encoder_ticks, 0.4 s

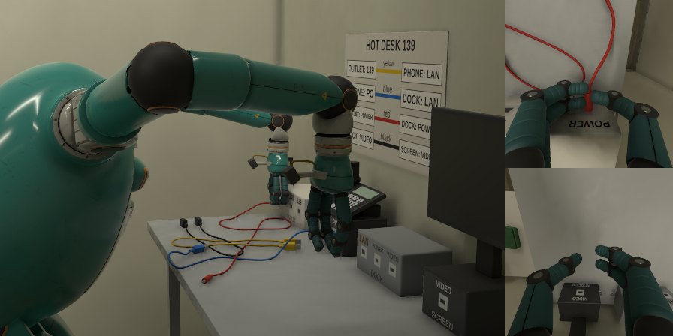R joints 116 111 -94 111 103 -82 -73, 415 -452 155, -1 0 -100, -10 99 0, 19, tips 0 -19 146, 12 17 146, -12 17 146. L joints 98 70 -81 73 -84 78 111, 590 357 38, -4 0 -100, 6 100 0, 3, tips 0 11 129, 12 -8 130, -12 -10 130. Torso joints 390. Base. Camera -29 -1516 471, 28 95 -17, 96 -28 0
3373,3309,974,3311,3225,1119,1223,19,0,-19,146,12,17,146,-12,17,146,3165,2842,1130,2883,1097,2940,3316,3,0,11,129,12,-8,130,-12,-10,130,390,0,0,2048

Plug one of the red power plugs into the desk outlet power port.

3373,3309,974,3310,3225,1119,1223,19,0,-19,146,12,18,146,-12,17,146,3164,2845,1131,2887,1096,2939,3319,11,0,18,130,12,-16,131,-12,-16,131,390,0,0,2048
